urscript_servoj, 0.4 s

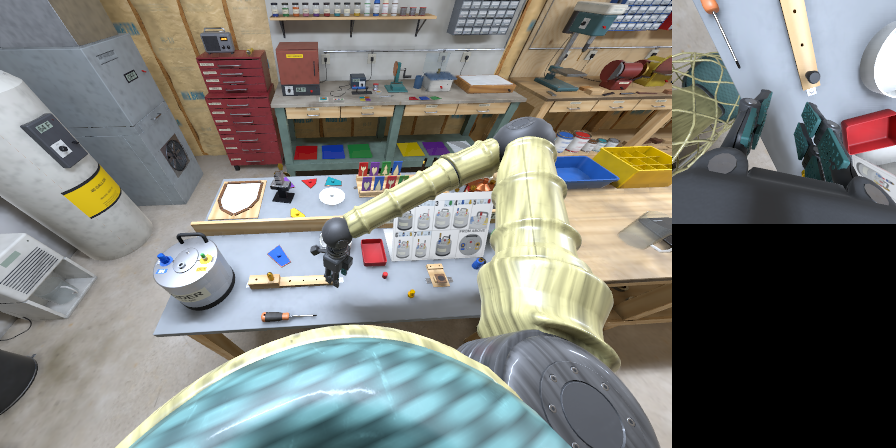R joints 99 49 54 134 -107 -65 49, 491 -162 162, 1 1 -100, 62 -78 0, 42. Torso joints 816. Base. Head -20 48. Camera 125 -28 863, 63 -23 -74, -34 -94 0
servoj([1.7297, 0.8549, 0.9510, 2.3468, -1.8685, -1.1370, 0.8518])
rq_move(159)
set_torso([0.816])
set_base([0.000, 0.000, 0.0000])
set_head([-0.3483, 0.8386])

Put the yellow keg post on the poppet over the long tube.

servoj([1.7802, 1.0637, 0.7971, 2.4101, -1.9762, -1.1096, 0.4886])
set_torso([0.813])
set_base([0.000, 0.000, -0.0001])
set_head([-0.3458, 0.8375])
